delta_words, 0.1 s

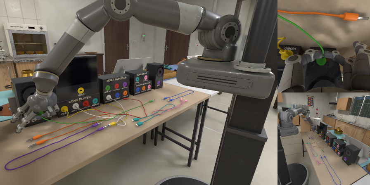R -473 387 691, -40 87 30, -64 -4 -76, 0, tips 0 -14 157, 30 100 174, 0 8 158, -30 101 173. Base. Camera 437, 1 32 95, 100 -4 0

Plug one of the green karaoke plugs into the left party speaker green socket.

R left 6 up 1 away 5 tipaway 0t500520487i500495502m500469476r500494503 B500500500
